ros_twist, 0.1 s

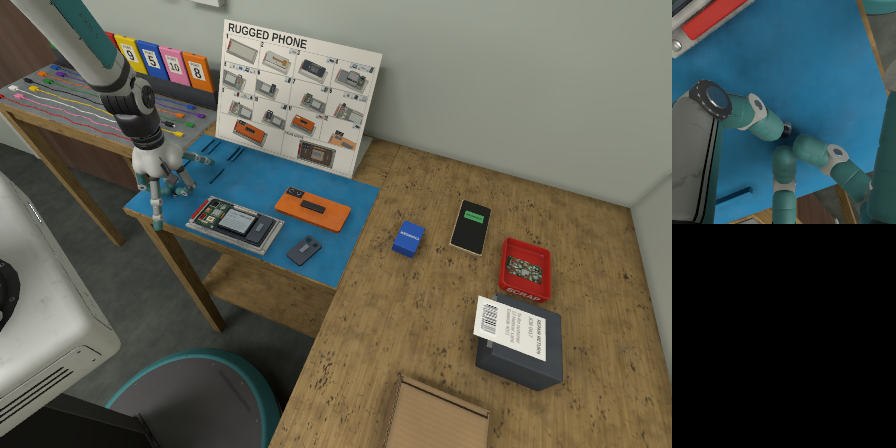R 378 290 13, -1 -1 -100, -46 89 0, 14, tips 0 -15 133, 109 -35 132, 9 12 132, -8 12 133, -113 -37 129. Base. Camera 235 -355 604, 47 40 -79, 69 -72 4

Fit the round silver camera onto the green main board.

twist: {linear: {x: -0.001, y: -0.002, z: -0.025}, angular: {x: 0.00, y: 0.00, z: 0.00}}
gripper: {position: 0.014}
thumb: {thumb_x: 0.000, thumb_y: 0.000, thumb_z: 0.000}
index: {index_x: 0.000, index_y: 0.000, index_z: 0.000}
middle: {middle_x: 0.000, middle_y: 0.000, middle_z: 0.000}
ring: {ring_x: 0.000, ring_y: 0.000, ring_z: 0.000}
little: {little_x: 0.000, little_y: 0.000, little_z: 0.000}
cmd_vel: {linear: {x: 0.000, y: 0.000}, angular: {z: 0.00}}
